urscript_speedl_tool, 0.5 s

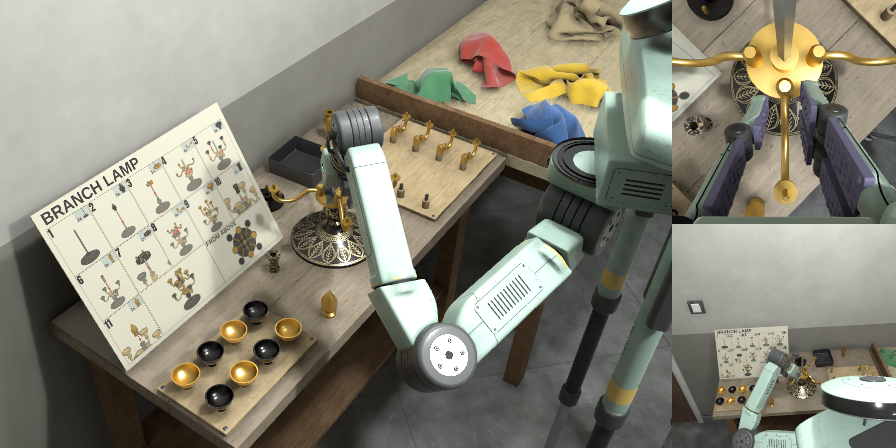R 23 836 1081, -8 88 47, 99 0 17, 26. Base. Camera 981, 1 64 77, 100 -2 0

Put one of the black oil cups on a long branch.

speedl(in_tool([-0.085, -0.114, -0.151, 0.00, -0.33, 0.00]), a=5)
rq_move(168)
set_base([0.000, 0.000, 0.000])
